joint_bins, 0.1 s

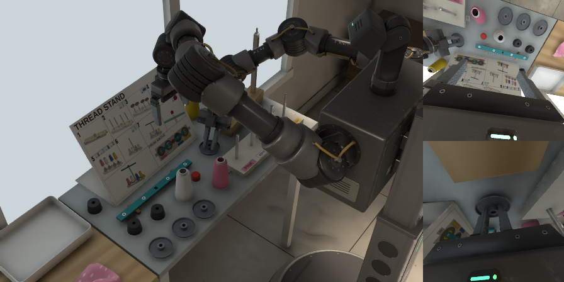R joints 89 -1 -117 64 -41 25 -119, 571 71 20, -11 45 -89, -97 -24 0, 20. L joints 135 26 -127 92 -74 38 148, 545 274 319, 0 0 -100, 0 100 0, 110. Torso joints 661. Camera -303 1138 1309, 46 -57 -68, -78 -63 0

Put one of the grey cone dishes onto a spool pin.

132 130 130 133 126 128 130 33 128 128 128 128 128 128 128 255 128
